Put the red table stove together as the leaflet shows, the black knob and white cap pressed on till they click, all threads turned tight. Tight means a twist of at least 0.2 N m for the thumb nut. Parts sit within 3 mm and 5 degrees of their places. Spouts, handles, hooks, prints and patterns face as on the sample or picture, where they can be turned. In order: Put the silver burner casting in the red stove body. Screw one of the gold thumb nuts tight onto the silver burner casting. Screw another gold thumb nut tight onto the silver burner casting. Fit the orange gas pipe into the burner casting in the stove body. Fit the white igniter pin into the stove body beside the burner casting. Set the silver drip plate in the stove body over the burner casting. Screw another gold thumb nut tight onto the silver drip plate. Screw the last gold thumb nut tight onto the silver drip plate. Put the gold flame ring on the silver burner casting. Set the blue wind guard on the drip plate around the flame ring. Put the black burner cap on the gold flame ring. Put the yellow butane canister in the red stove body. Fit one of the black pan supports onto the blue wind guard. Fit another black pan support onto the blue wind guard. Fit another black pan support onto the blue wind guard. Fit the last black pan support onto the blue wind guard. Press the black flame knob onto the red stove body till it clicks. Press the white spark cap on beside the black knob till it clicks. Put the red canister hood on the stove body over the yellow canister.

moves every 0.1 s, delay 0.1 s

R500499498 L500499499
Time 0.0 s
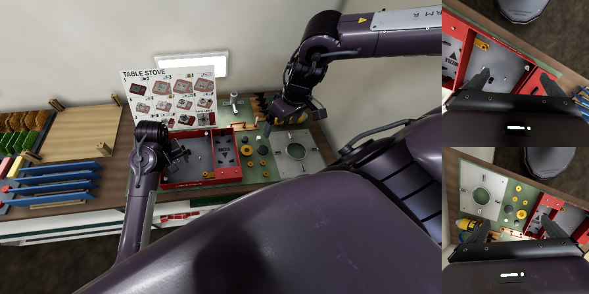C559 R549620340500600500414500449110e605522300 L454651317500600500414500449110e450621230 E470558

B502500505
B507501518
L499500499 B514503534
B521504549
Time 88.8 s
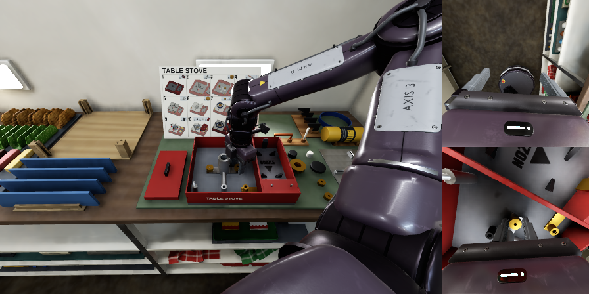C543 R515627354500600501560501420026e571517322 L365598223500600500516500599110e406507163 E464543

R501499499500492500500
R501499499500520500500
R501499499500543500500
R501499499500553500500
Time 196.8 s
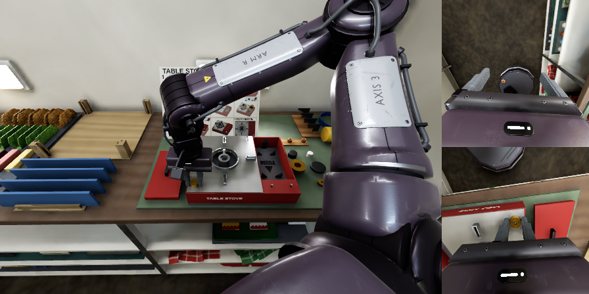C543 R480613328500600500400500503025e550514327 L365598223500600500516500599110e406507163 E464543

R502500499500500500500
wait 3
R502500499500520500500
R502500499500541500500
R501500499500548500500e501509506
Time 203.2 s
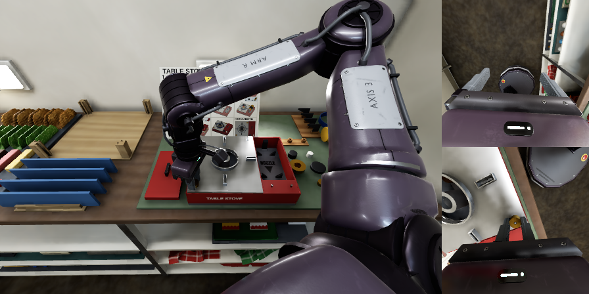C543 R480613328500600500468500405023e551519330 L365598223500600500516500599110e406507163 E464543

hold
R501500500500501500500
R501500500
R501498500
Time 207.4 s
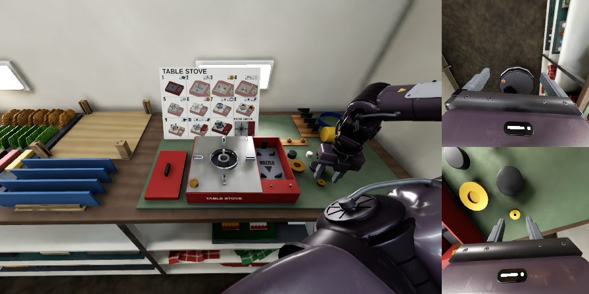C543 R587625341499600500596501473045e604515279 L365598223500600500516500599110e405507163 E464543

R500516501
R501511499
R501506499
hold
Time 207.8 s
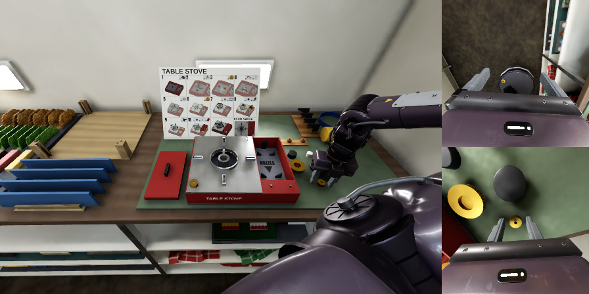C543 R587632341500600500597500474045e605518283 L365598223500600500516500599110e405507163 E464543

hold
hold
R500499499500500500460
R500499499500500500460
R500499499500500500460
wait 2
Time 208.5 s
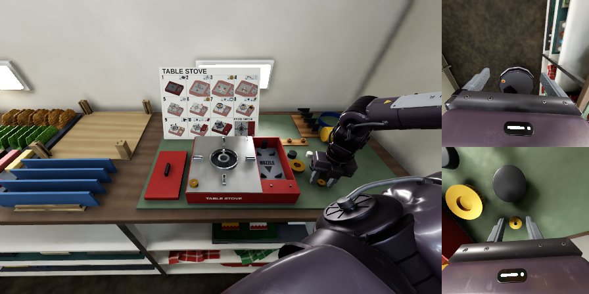C543 R587633341500600500597500474045e605518284 L365598223500600500516500599110e405507163 E464543

R500500499500500500463
hold
hold
hold
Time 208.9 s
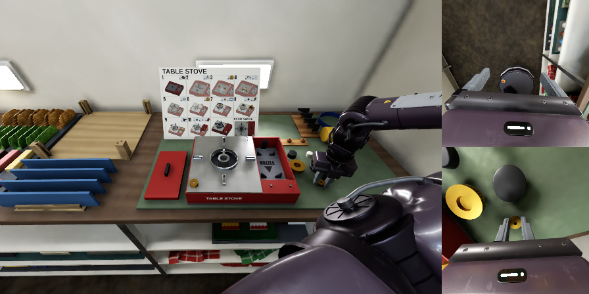C543 R587633341500600500597500474023e605518284 L365598223500600500516500599110e405507163 E464543

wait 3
R501490499
R500480500
R498472501500498500500
R495470502500494500500
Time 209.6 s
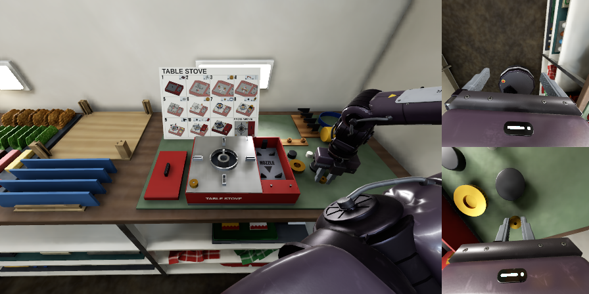C543 R587627341500600500597500474023e604516282 L365598223500600500516500599110e405507163 E464543

R487474507500485500500
R477480514500474501500
R467485521500463501500
R460488525500456500500
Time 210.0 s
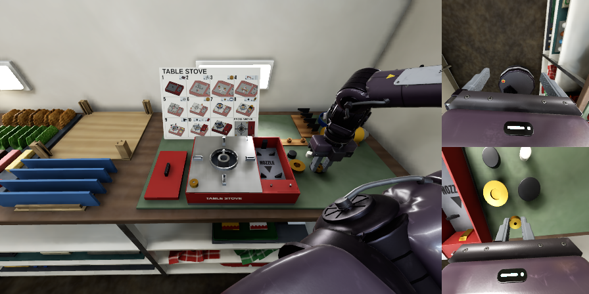C543 R579616347500600500600500505023e602513282 L365598223500600500516500599110e405507163 E464543

R456488527500453500500
R455487527500451500500
R456487527501451501500
R456487527501451501500
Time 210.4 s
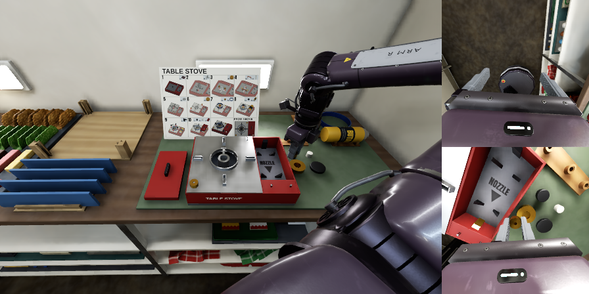C543 R560611358501600499571500570023e595512296 L365598223500600499516500599110e405507163 E464543

R456486527501451501500
R455486527501451501500
R456487527501452500500e458490524
R458488525501454500500e464500524
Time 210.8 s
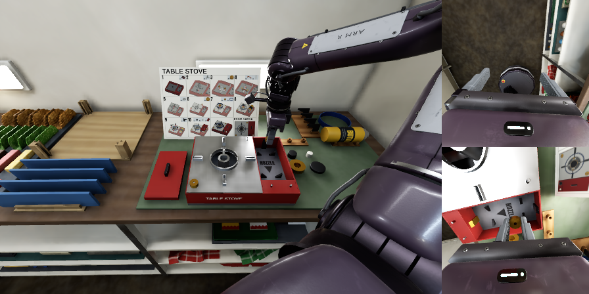C543 R542607369500600500514500599023e580507309 L365598223500600500516500599110e405507163 E464543

R466492520500462501500e474507522
R475496515500471501500e479506516
R486505509501482501500
R494512504501492500500
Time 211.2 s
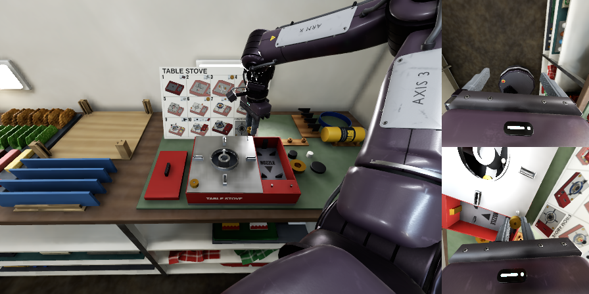C543 R526603379499600500453500589023e568508317 L365598223500600500516500599110e406507162 E464543

R499509501
hold
hold
R501499499500500500500
hold
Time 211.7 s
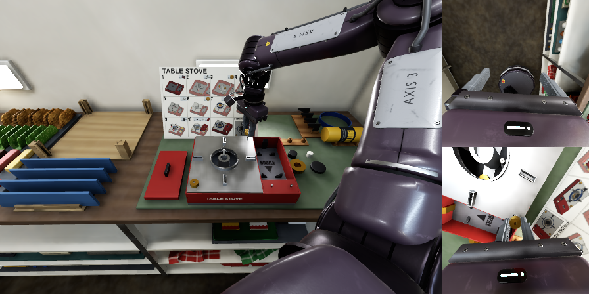C543 R525607380500600501450499587023e566509319 L365598223500600500516500599110e406507162 E464543

R501502499
R501504499
R501505499
R501505500
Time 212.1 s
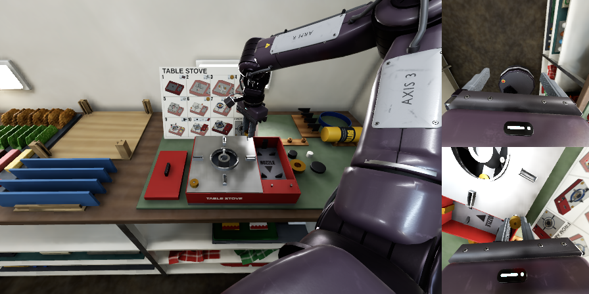C543 R525608380500600500450499587023e565510319 L365598223500600500516500599110e406507163 E464543

R500505500
R500504499
R501504499
R501505499
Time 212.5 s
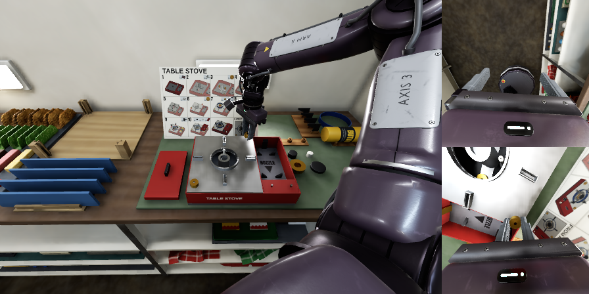C543 R525610380500600500450499587023e565511320 L365598223500600500516500599110e406507163 E464543

R501506499
R501505499
R501504499
R500504499
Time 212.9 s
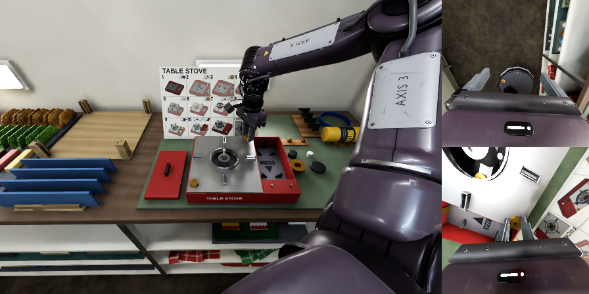C543 R525613380500600500450500587023e565512321 L365598223500600500516500599110e406507163 E464543

hold
R501500500
hold
hold
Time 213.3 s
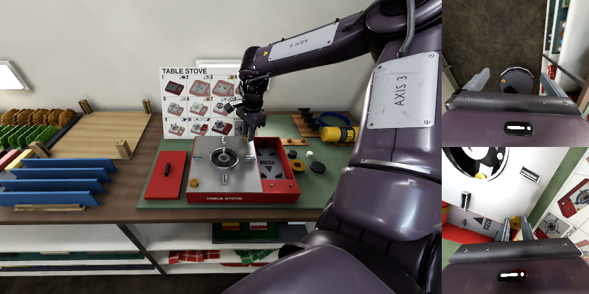C543 R525613380500600500450500587023e565512322 L365598223500600500516500599110e406507163 E464543

hold
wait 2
R500500499500522500500
R500500499500544500500
R500500499500551501500
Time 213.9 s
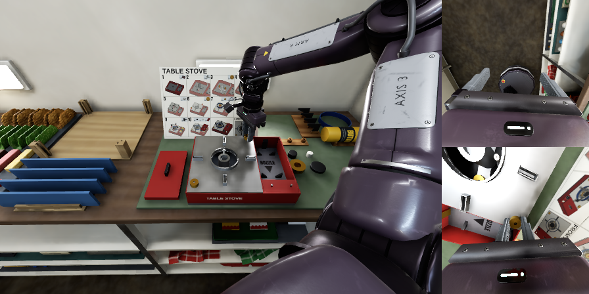C543 R525613380500600500462500593023e566512322 L365598223500600500516500599110e406507163 E464543

R500500500500552501500
R500500500500553501500
R500500500500553501500
R500499500500553501500e506513506
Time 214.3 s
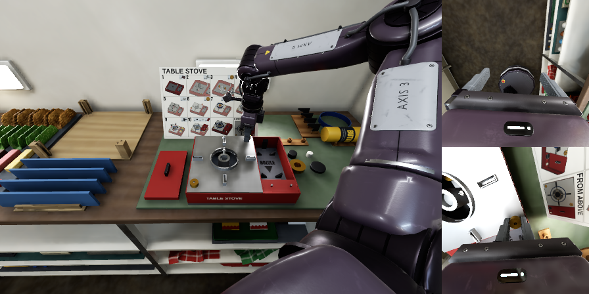C543 R525613380500600500539500592023e569517324 L365598223500600500516500599110e406507163 E464543

R500499500500552501500
R501499500500552501500
R501499501500553501500
R501499501500553501500e499504502
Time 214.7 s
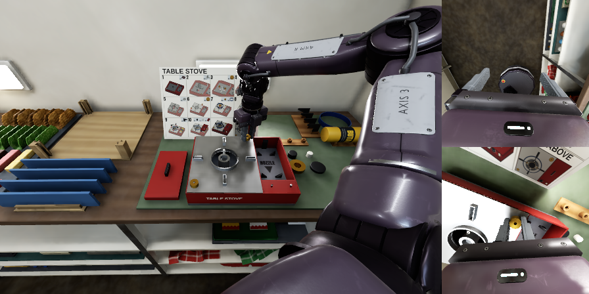C543 R525613380500600500593500537023e572522325 L365598223500600500516500599110e406507163 E464543

R501499501500552501500
R501499501500552501500e498500501
R501499501500553500500
R501499501500553500500e497498500
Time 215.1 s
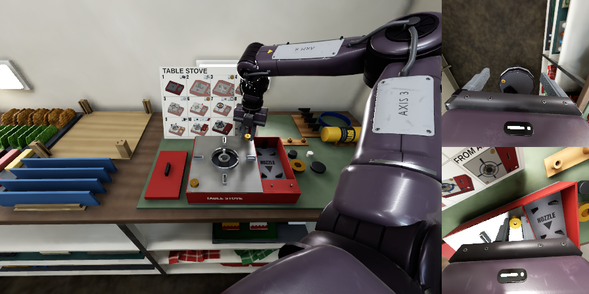C543 R525613380500600500591500459023e572523325 L365598223500600500516500599110e406507163 E464543

R502499500500553500500
R502499500500552500500e498500501
R502499500500552500500
R502499500500552500500e496498501
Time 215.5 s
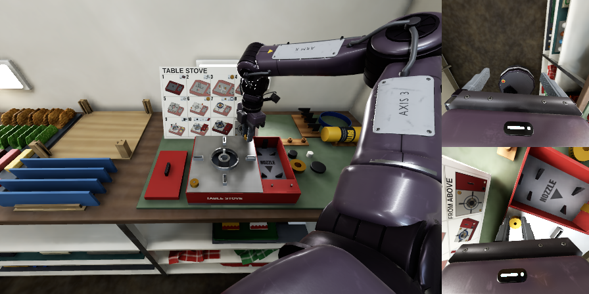C543 R525613380499600500534500406023e573523325 L365598223500600500516500599110e406507163 E464543

R502499500500553500500
R502499500500553500500e498500501
R502499500500553500500e496497501
R502499499500552500500
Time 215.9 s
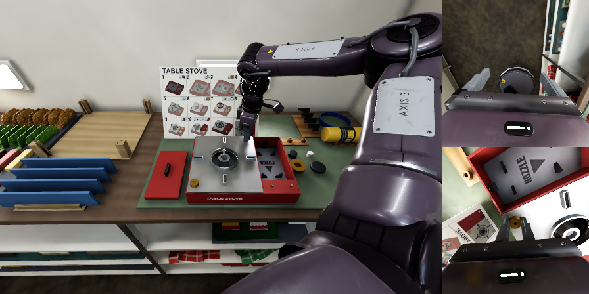C543 R525613380500600500456500410023e573523325 L365598223500600500516500599110e406507163 E464543

R502499499500552500500e497499501
R502499499499552501500
R502499499500549501510
R502499499500530500508
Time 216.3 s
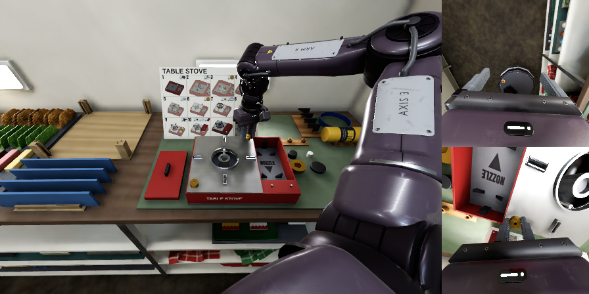C543 R525613380500600500405500469023e573523325 L365598223500600500516500599110e406507162 E464543

hold
hold
R500499499500499501500
hold
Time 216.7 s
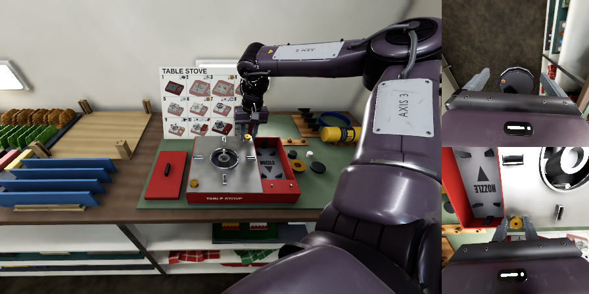C543 R525613380500600501400500495033e573524326 L365598223500600500516500599110e406507162 E464543

R500499499500499500500
hold
hold
hold
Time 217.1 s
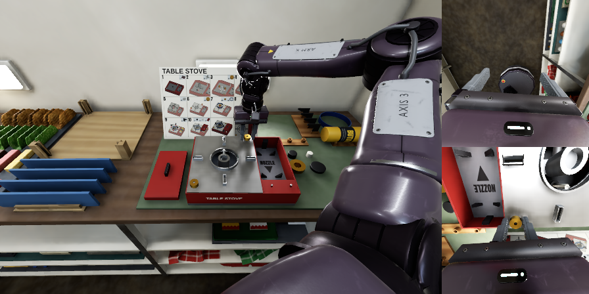C543 R525613380500600500400500494031e573524326 L365598223500600500516500599110e406507163 E464543

hold
hold
R502500499
hold
R501499499
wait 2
R500499499500477500500
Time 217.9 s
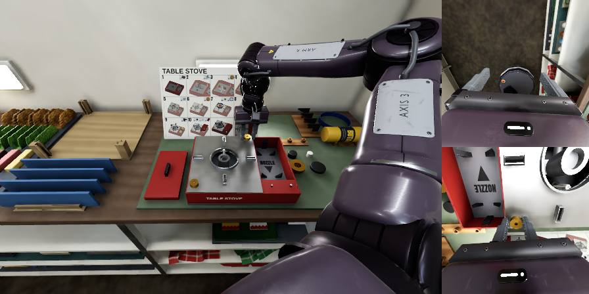C543 R525613380500600500400500494031e573524326 L365598223500600500516500599110e406507163 E464543

R500499499500454500500
R501499499500446500500
R501500499500446500500
R500500499501445500500
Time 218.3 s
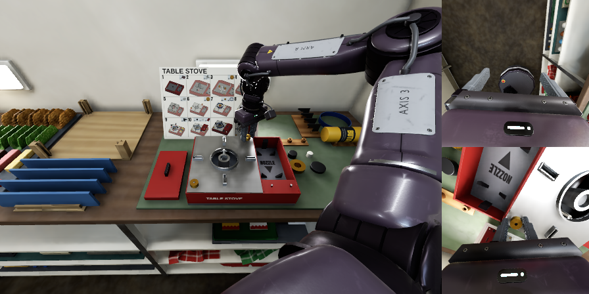C543 R525613380500600500425500434031e572522325 L365598223500600500516500599110e406507163 E464543

R500499499501445500500
R501499499500446500500
R501499499500446500500
R500499499501446500500
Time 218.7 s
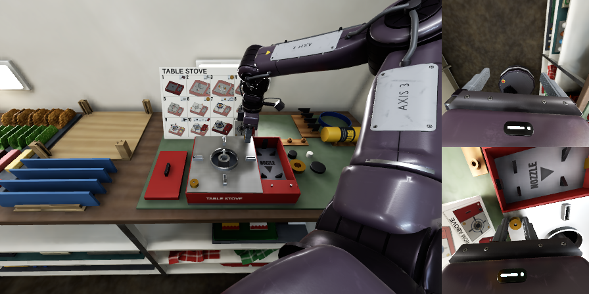C543 R525613380500600500498500400031e569517323 L365598223500600500516500599110e406507163 E464543

R500499499501446500500
R501499499500445500500e492493498
R501499499500445500500e496499501
R501500500501446500500e497500501
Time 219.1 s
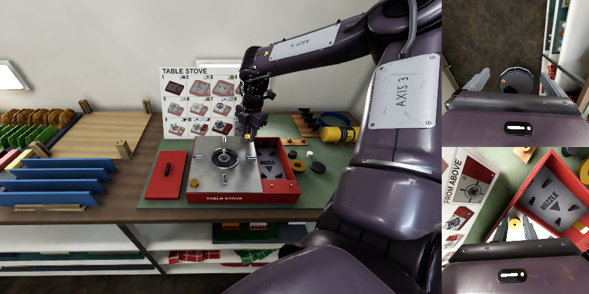C543 R525613380500600500573500431031e566512322 L365598223500600500516500599110e406507163 E464543

R501500500501446500500e498501501
R500499499500445500500e499502502
R500499499500446500500e497500501
R501499499500446500500e498500501
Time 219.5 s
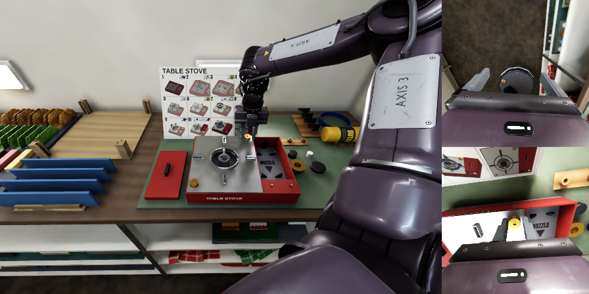C543 R525613380500600500600500507031e566513322 L365598223500600500516500599110e406507163 E464543

R501499499501445500500e499502502
R501500499501445500500e498500501
R501500499500446500500e497500501
R500499499500446500500e498502502
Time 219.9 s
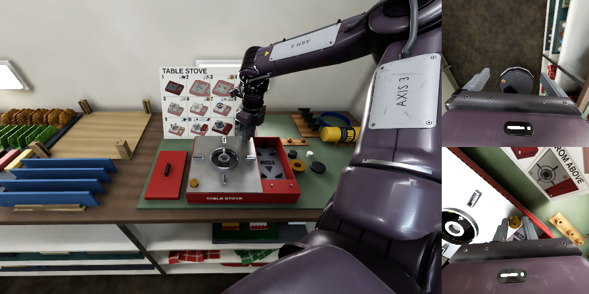C543 R525613380500600500562500579031e566512321 L365598223500600500516500599110e406507163 E464543

R500499499500446500500e497500501
R501499500500445500500e497500501
R501499500500445500500e497499501
R501500499500446500500e497499501
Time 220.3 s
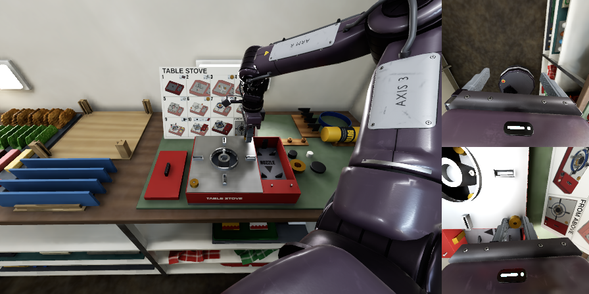C543 R525613380500600500483500599031e566512321 L365598223500600500516500599110e406507163 E464543

R501500499500449500489
R501499499500468500500
R500498499501491500500
R500499499500520500500
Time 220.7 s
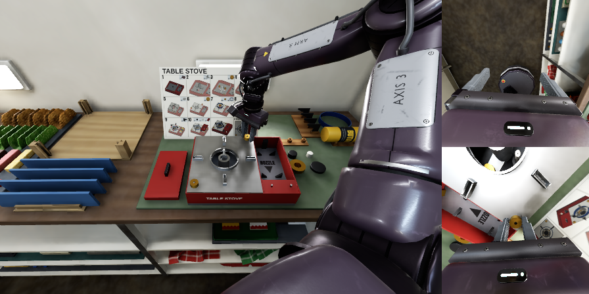C543 R525613380500600500431500572024e564510321 L365598223500600500516500599110e406507162 E464543

R501500498500544500500e508513506
R501500498500554500500
R501500499500555501496
R500500499500555501500
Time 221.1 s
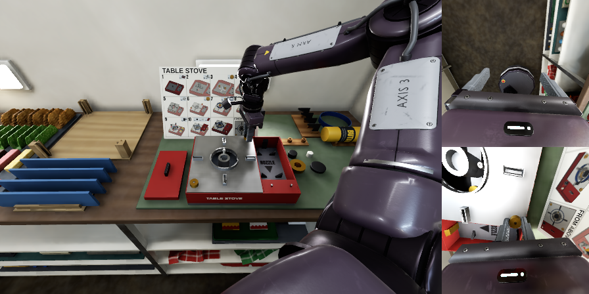C543 R525613380500600500488500599024e567514322 L365598223500600500516500599110e406507162 E464543

R500499499500555500500
R501499500500555500500
R501499500500555500500
R501499500500555500500e505513505
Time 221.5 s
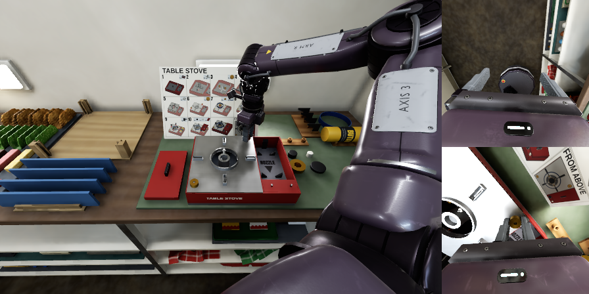C543 R525613380500600500566500575024e571519324 L365598223500600500516500599110e406507163 E464543

R501499500500555501500
R501499500500555501500e500503502
R501499500500555500500
R502499500500555500500e497499501
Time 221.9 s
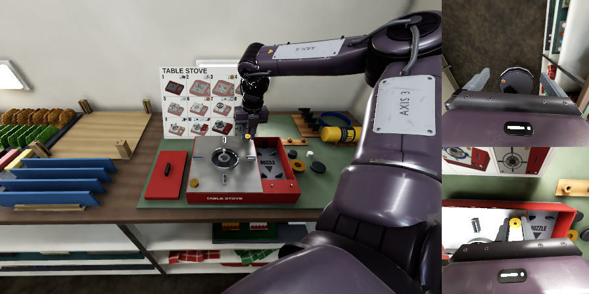C543 R525613380499600500600501501024e573523325 L365598223500600500516500599110e406507163 E464543

R502499500500555500500
R502499500500555500500e496498501
R502499500500555500500
R503499500500555499500e496499502
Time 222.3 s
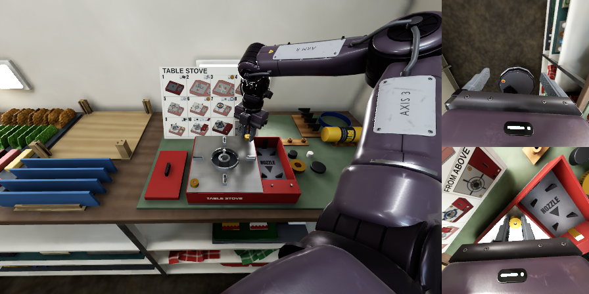C543 R525613380499600500568501427024e573523325 L365598223500600500516500599110e406507163 E464543

R503499500500555500500
R503499500500555500500e496498501
R503499500499555500500
R503499499499555500500e495498501
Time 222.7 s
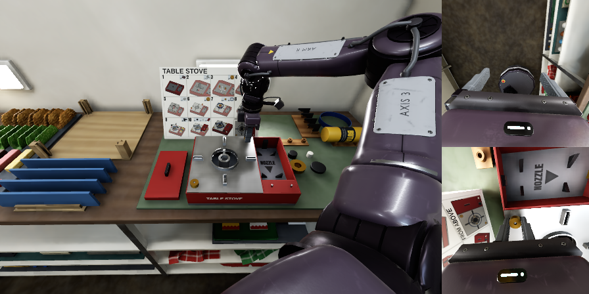C543 R525613380499600501491500400024e573523325 L365598223500600500516500599110e406507162 E464543

R503499499499555500500
R503499499499555499500e496500502
R503499499499555500500e495497501
R503499499500555500500
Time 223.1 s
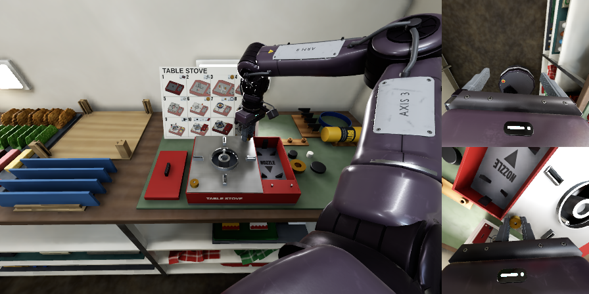C543 R525613380499600500420500440024e573523325 L365598223500600500516500599110e406507162 E464543

R503499499500551500510
R502499498499531500507
hold
R501499499500500500500
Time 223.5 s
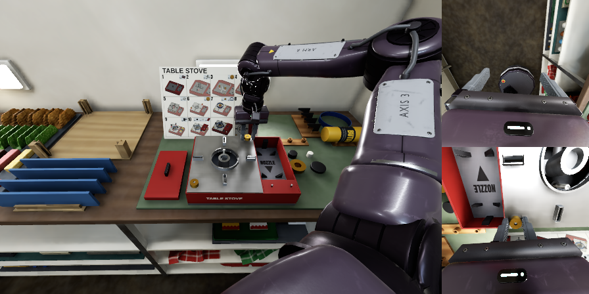C543 R525613380499600500400499495034e574524325 L365598223500600500516500599110e406507162 E464543

R501499500
hold
hold
hold
hold
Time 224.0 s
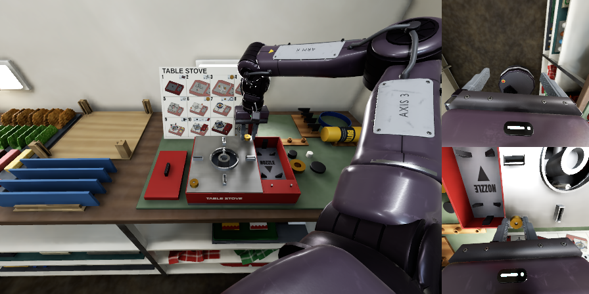C543 R525613380500600500400500494031e573524325 L365598223500600500516500599110e406507163 E464543

R500499499500477500500
R500499499500454500500
R500499499501446500500
R501499499501445500500
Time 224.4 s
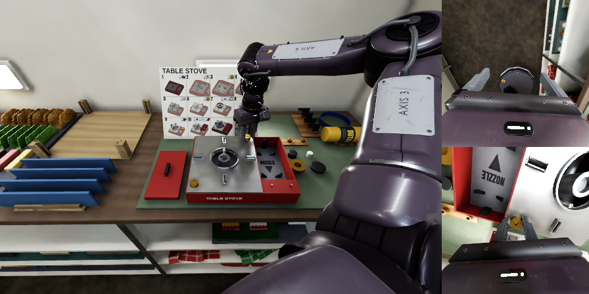C543 R525613380500600500413500452031e572523325 L365598223500600500516500599110e406507162 E464543

R501499499500445500500
R500499499500445500500
R500500499501446500500
R501500499501446500500
